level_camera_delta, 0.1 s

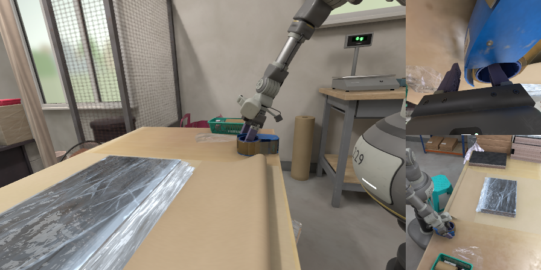R 154 252 737, -40 92 -4, 10 0 -100, 60. Camera 285, -2 28 96, 100 6 0

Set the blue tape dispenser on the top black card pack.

R500501499500500500460
